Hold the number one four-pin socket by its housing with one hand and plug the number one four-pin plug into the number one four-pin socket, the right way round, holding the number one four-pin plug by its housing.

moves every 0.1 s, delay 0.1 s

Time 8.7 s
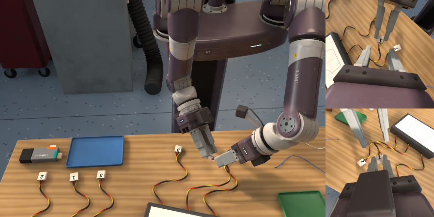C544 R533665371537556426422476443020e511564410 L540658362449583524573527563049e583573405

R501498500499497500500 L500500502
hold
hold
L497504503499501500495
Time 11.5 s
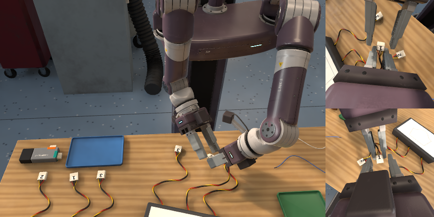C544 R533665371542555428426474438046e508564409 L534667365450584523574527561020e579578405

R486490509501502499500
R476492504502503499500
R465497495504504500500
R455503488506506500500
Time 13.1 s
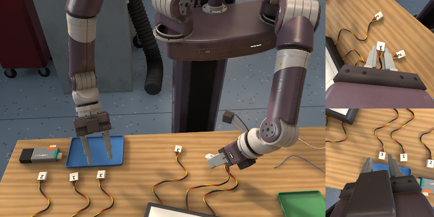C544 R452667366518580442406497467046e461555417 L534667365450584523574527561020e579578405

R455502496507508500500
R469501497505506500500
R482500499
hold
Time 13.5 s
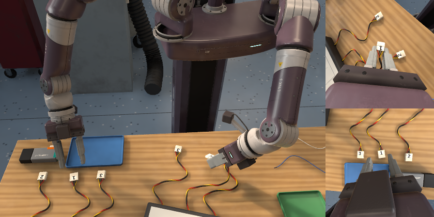C544 R434668364513585448403500476046e453557415 L534667365450584523574527561020e579578405

hold
R501498500
hold
hold
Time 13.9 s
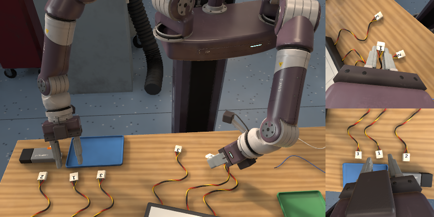C544 R433668364512585448403500476046e453558415 L534667365450584523574527561020e579578405

hold
hold
R502499501
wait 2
R501498501
hold
R501499501500500500497
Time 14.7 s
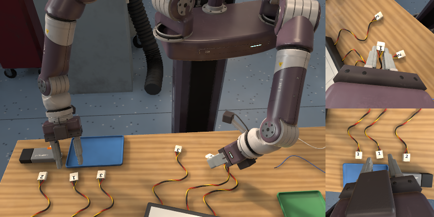C544 R434668363512585448403500476046e453558415 L534667365450584523574527561020e579578405

R502502497
R504506492500501500497
R505510487
R505512484500501500496
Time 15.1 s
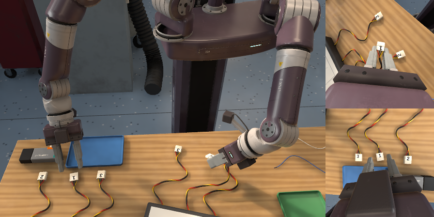C544 R435670361512585448403500477040e453559413 L534667365450584523574527561020e579578405

R504511487
R503509492
R502506495500500500500
R501504497
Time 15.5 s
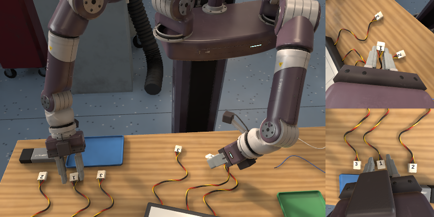C544 R436675355512585449403500477036e454565409 L534667365450584523574527561020e579578405

hold
R501499501500500501497
hold
R501499501500500500467
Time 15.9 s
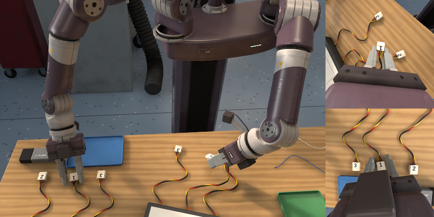C544 R436676355512585449403500477033e454566408 L534667365450584523574527561020e579578405

hold
hold
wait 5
R502495501499500499500 L498497501502498501500
R504490500499501498500 L495495500505495502500
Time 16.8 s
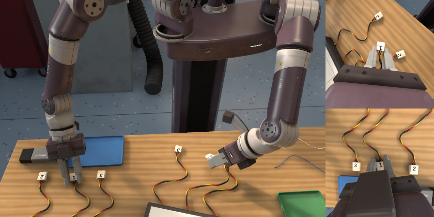C544 R436676355512585449403500477023e454566408 L534667365450584523574527561020e579578405

R509484497500502493500 L492492500510491504500
R515478495500502488500 L488489499515487507500
R521474493500503483500 L484488497519483509500
R526473490499504479500 L481487497522480510500
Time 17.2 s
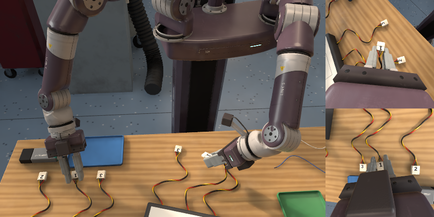C544 R440670353519583448403509480023e455562408 L530664364442577528564521574020e579582404

R527477488499504477500 L479487496523478510500
R526481487499504476500 L479488495524478511500
R525484487499504477500 L479489495524478511500
R524487487498504478500 L480490494524478511500
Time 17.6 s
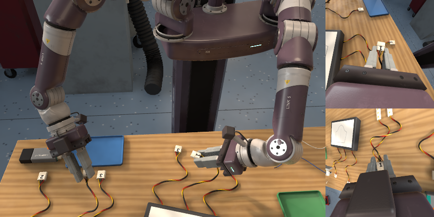C544 R450660348540574446409540487023e455560407 L521659362423556530536499593020e581592402

R524488487498505478500 L480490493524478511500
R523488487499505478500 L480490493524478511500
R523487486499504478500 L481491493524478511500
R523487486498504478500 L481491491524477511500
